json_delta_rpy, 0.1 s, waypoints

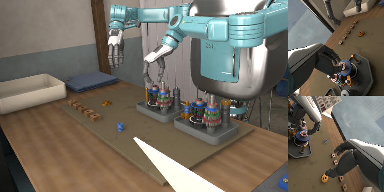R 500 -235 1005, 1 0 -100, 79 62 0, 68, tips 15 5 124, 24 88 126, 6 88 126. L 447 -67 951, 1 0 -100, -95 31 -1, 16, tips 15 -32 124, 24 -62 125, 6 -62 125. Base. Camera 1048 652 1227, -57 -75 -34, -78 62 -6

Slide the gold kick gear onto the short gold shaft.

{"right": {"position": {"x": 18.2, "y": -31.1, "z": -53.3}, "rotation": {"roll": 0.1, "pitch": 0.1, "yaw": -7.5}, "grip": 0.60, "thumb": {"thumb_x": 0.0, "thumb_y": 5.0, "thumb_z": 0.0}, "index": {"index_x": 0.0, "index_y": -4.0, "index_z": 0.0}, "middle": {"middle_x": 0.0, "middle_y": -4.2, "middle_z": 0.0}}, "left": {"position": {"x": 5.7, "y": 23.3, "z": 38.0}, "rotation": {"roll": 0.1, "pitch": 0.2, "yaw": 0.1}, "thumb": {"thumb_x": 0.0, "thumb_y": 0.3, "thumb_z": 0.0}, "index": {"index_x": 0.0, "index_y": -0.1, "index_z": 0.0}, "middle": {"middle_x": 0.0, "middle_y": -0.2, "middle_z": 0.1}}, "base": {"forward": -0.2, "left": -0.3, "turn_left": 0.0}}
